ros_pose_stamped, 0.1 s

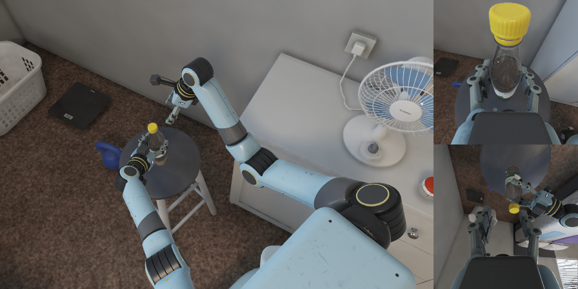R 678 -164 908, 35 23 -91, -65 76 -6, 55. L 717 -112 746, 46 -79 -41, -86 -50 0, 55. Camera 109 187 1799, 37 -36 -86, -68 -73 2
right_pose: {position: {x: 0.6780, y: -0.1644, z: 0.9079}, orientation: {x: -0.343, y: 0.915, z: 0.047, w: 0.208}}
right_gripper: {position: 0.0549}
left_pose: {position: {x: 0.7166, y: -0.1119, z: 0.7463}, orientation: {x: 0.729, y: -0.420, z: 0.469, w: 0.270}}
left_gripper: {position: 0.0548}

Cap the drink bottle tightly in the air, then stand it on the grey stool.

right_pose: {position: {x: 0.6783, y: -0.1642, z: 0.9078}, orientation: {x: -0.343, y: 0.915, z: 0.047, w: 0.208}}
left_pose: {position: {x: 0.7157, y: -0.1110, z: 0.7432}, orientation: {x: 0.730, y: -0.421, z: 0.468, w: 0.269}}
left_gripper: {position: 0.0518}
